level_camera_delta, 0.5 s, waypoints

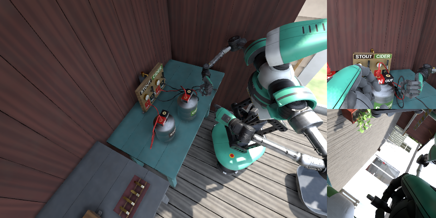R 181 909 758, -67 16 -73, 75 13 -65, 3, tips 20 35 105, 18 59 106, 6 45 62, -10 43 56, -22 42 51. L 249 757 514, 19 64 74, 84 28 -46, 14, tips 17 -26 107, 17 -68 108, 6 -44 74, -10 -40 66, -22 -39 60. Base. Camera 1898, -9 81 58, 99 11 0

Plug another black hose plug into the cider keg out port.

R460430500501515500497t501522485i505479486m500499501r500499500l500500500 L500500500500501500499t500499500i500500500m500500500r500500501l500500500 B501500500
